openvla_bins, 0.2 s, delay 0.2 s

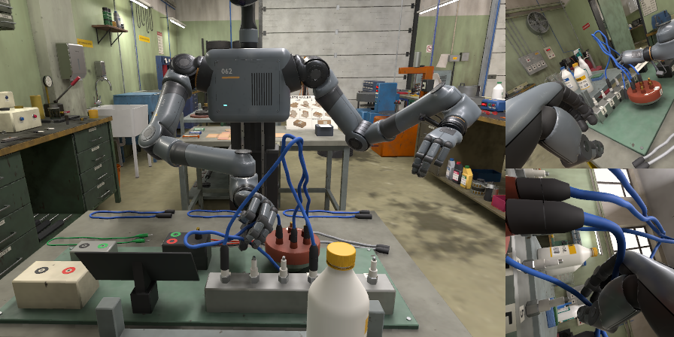R -7 143 660, -31 65 -69, 61 -42 -67, 12, tips 17 31 124, 25 60 125, 6 60 125, -13 40 66. L 431 5 865, -39 91 12, 52 11 85, 24, tips 17 -27 124, 25 -67 124, 6 -67 124, -13 -40 67. Base. Camera 473, -1 -96 -28

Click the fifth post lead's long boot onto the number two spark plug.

128 128 128 128 128 128 0 128 130 128 127 125 128 128 126 128 128 128 128 128 128 128 128 128 128 63 128 128 128 128 128 128 128 128 128 128 128 128 128 128 128
